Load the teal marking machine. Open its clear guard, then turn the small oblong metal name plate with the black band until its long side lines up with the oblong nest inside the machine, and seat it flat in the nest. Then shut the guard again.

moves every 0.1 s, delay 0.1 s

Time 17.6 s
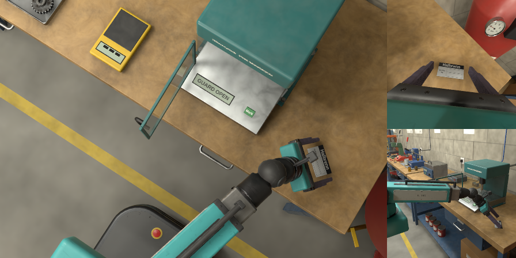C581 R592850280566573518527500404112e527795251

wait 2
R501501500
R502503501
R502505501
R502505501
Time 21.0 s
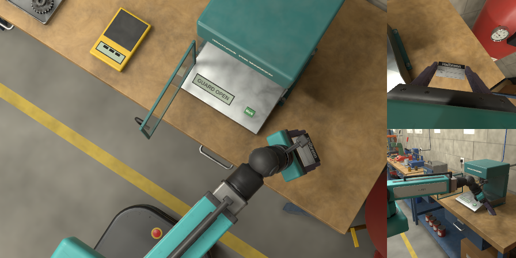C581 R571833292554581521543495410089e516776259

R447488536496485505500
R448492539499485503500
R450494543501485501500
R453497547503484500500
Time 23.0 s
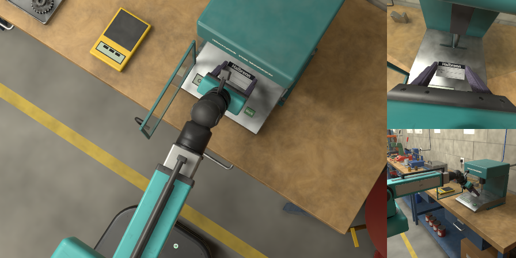C581 R530833344537573557584500446089e493781281

R510510517
R514510522
R516509524
R514506522
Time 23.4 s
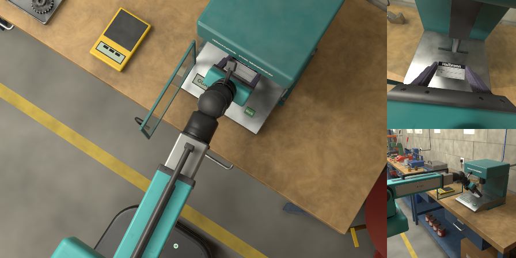C581 R536837353537573557584500446089e498785290

R512503518
R509501514
R508501512
R506502509
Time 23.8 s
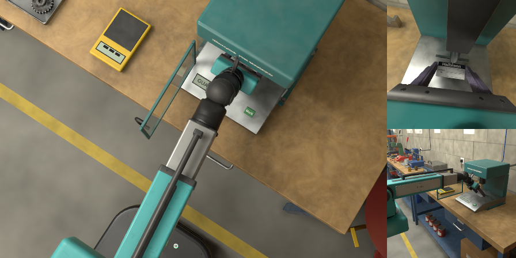C581 R540838359537573557584500446089e502786297

R504502506
R502501503
R501501502500500500517
hold
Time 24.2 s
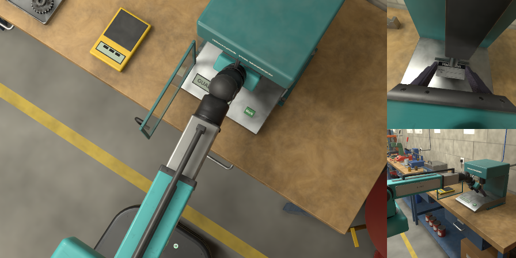C581 R541839361537573557584500446089e504786298

hold
hold
hold
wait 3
R497496496
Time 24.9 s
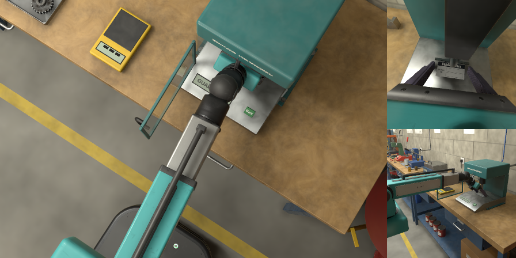C581 R541839361537573557584500446106e504786298

R493491490
R487483478
R480477468
R474470461500502501500
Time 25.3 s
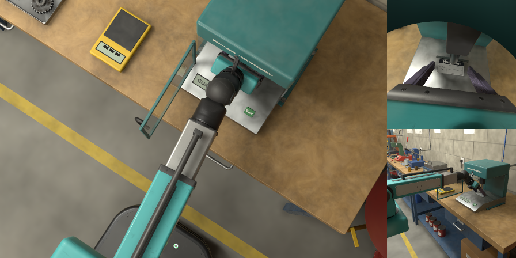C581 R535832352537573557584500446106e498781290

R470464460499505503460
R471457464498511504460
R472452469498516505460
R473450472499520505500
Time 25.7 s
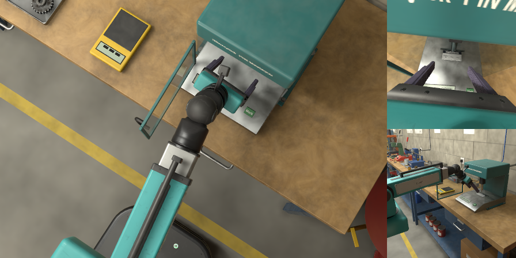C581 R525818338540575552578502437106e485765279

R473449473499522505500
R469449475499523505460
R465452478500523505476
R458457481499522505500
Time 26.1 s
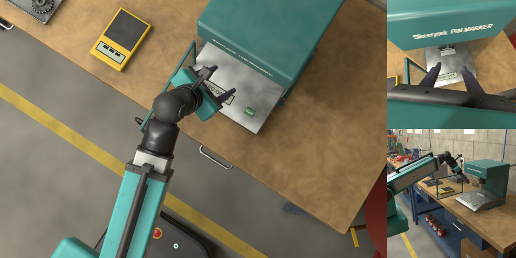C581 R512797327548579538554507416066e469746278

R451463484498521505500
R444471487498519505500
R440481489497518505500
R437492489496517504500
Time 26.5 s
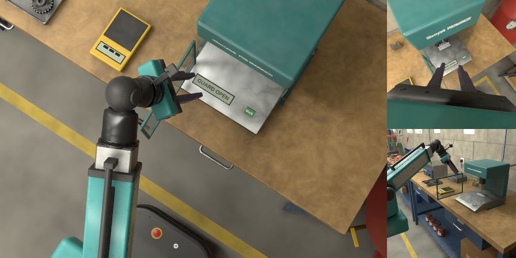C581 R491783320551583522528508404042e450733283

R436501489496517504500
R438515488496516504500
R443527487497515504500
R453540485497514503500
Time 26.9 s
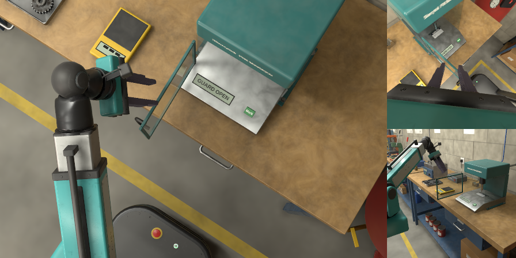C581 R465785315551586506504504400042e430735288

R463548483497513503500
R477553482498512502500
R490552483498509502500
R505544487499505502500
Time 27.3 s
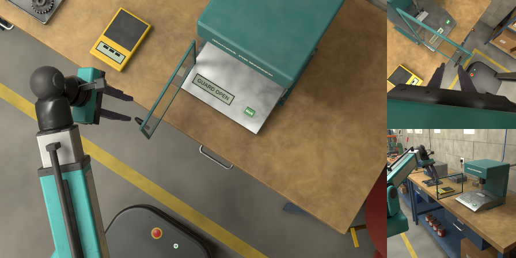C581 R452808307548587493485501401042e422753288

R516533492500503501500
R517521495
R513512497
R507506499
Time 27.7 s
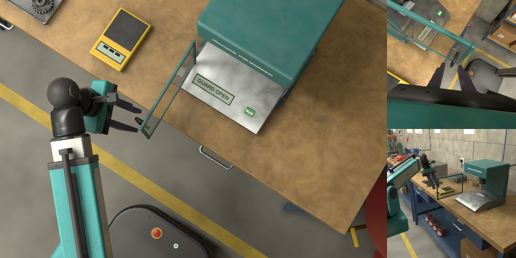C581 R457818305548588492482500402042e428761286

R504503499
hold
hold
hold
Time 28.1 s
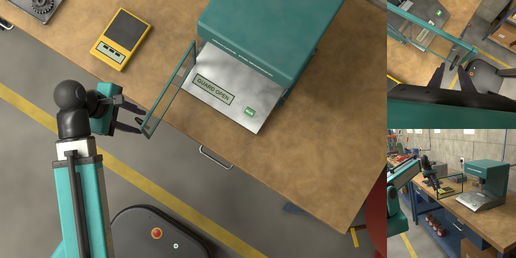C581 R459819304547588492482500402042e429762285

R500499500500500500466
hold
R500500500
hold
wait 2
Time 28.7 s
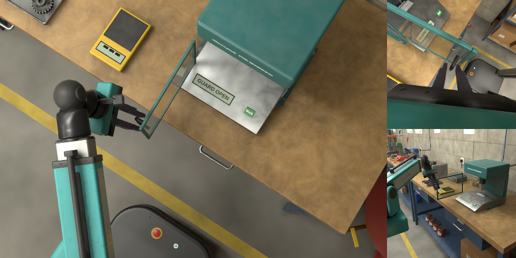C581 R459819305548588492482501402010e429762285

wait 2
R502500498499501500497
R505500495499504500500
R514500489499509500500
R524500483499514499500
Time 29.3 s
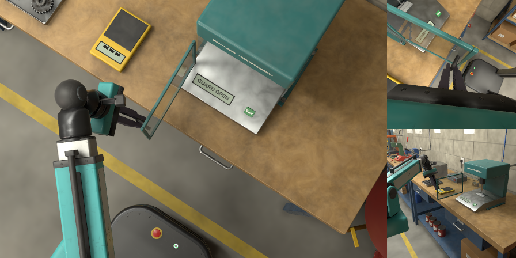C581 R460819303547588490479501402010e431762286

R534500480499518499500
R544500478499520498500
R550500480499518499500
R553500484499513499500
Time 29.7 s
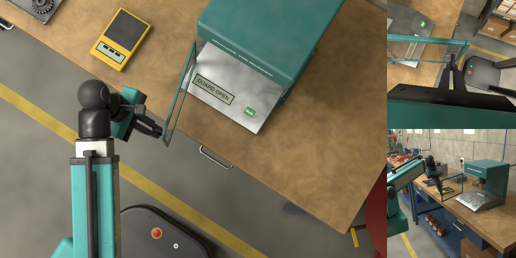C581 R476819295544587478455500411010e447762286

R555500490500505500500
R555500495501497501500
R556500501502489501500
R555500506502483501500
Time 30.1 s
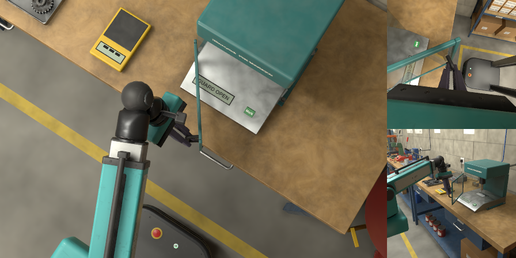C581 R501819291541588478454499411010e467761283

R552500511502479502500
R547500514502476502500
R542500516502475502500
R537500517501474502500
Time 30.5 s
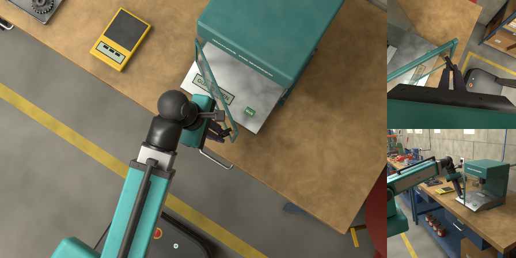C581 R519819295544589490481499402010e482761278

R534500519501474502500
R531500520501475502500
R528500520501475502500
R526500521501474501500
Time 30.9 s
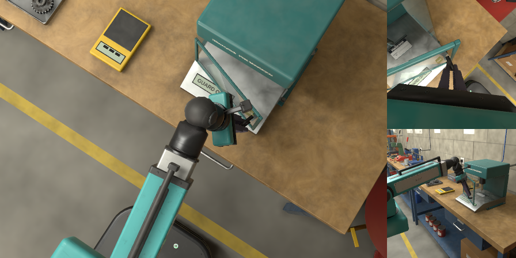C581 R533819303542591506517499401010e494760277

R523500521501475501500
R521500520501477500500
R516500517501481500500
R512500513501486500500
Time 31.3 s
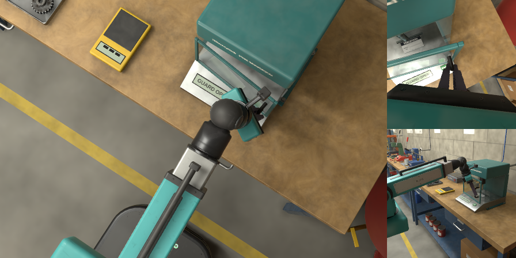C581 R543819312535591520551499414010e505759277

R507500509501490500500
R505500506501493499500
R503500504501496499500
R502500503501497500500
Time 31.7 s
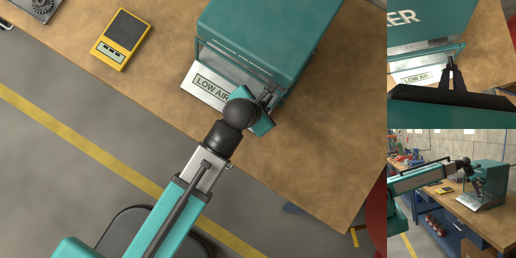C581 R545819315533591524559499420010e509759278

R502500502501497500500
R501500502501497500500
R502500502
R502500503501498500500
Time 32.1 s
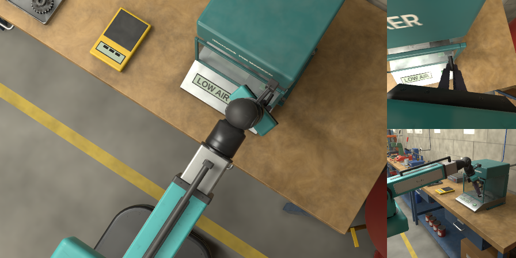C581 R546819315532591525562500422010e510759278

R502500503501498500532
hold
hold
hold
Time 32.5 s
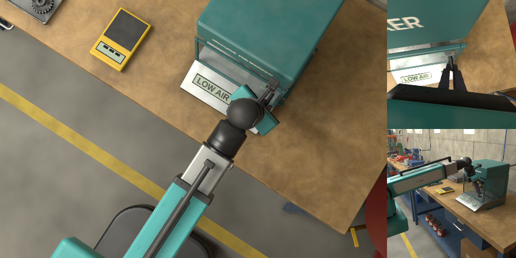C581 R546819316532591525563500423014e510759278

hold
hold
hold
hold
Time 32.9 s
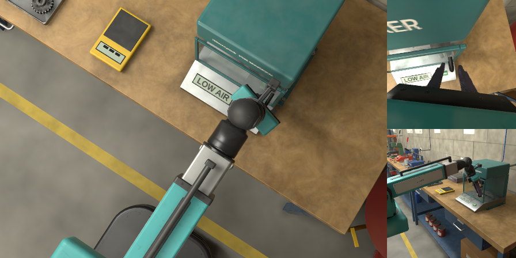C581 R546819316531591526563500423042e511759278

hold
hold
R496497497
R492492493
R485483487
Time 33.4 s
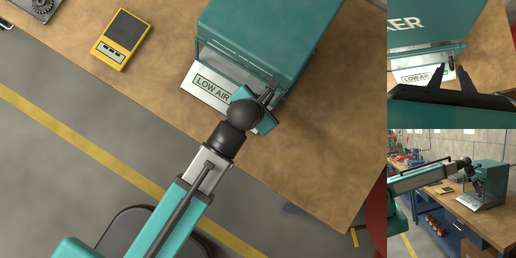C581 R545818315531591526564500423042e509758276

R479475483500500500540
R475466480500500500540
R475462480500500500540
R479464483500500500540
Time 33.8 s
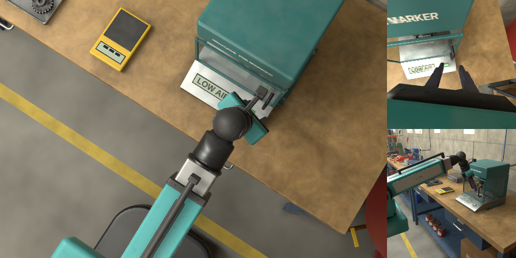C581 R535805307532591527564500423070e500748268

R485471487500500500520
R490480492
R494487495
R497493498
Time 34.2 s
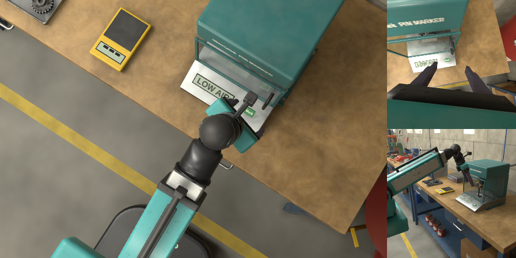C581 R530795303532591527564500423090e496740264

R499497499
R500499500
hold
hold
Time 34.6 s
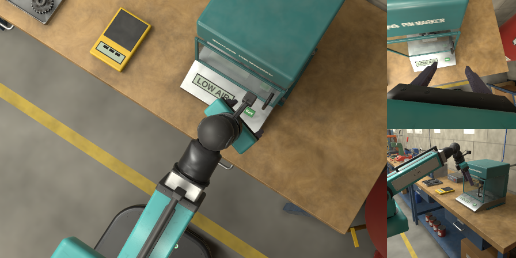C581 R530794303532591527564500423090e495740264

hold
hold
hold
hold
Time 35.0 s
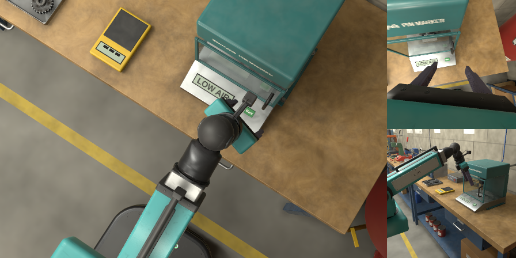C581 R530795303532591527564500423090e495740264

hold
hold
hold
hold
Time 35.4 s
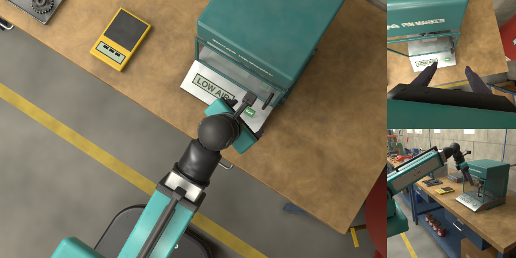C581 R530795303532591527564500423090e495740264

done
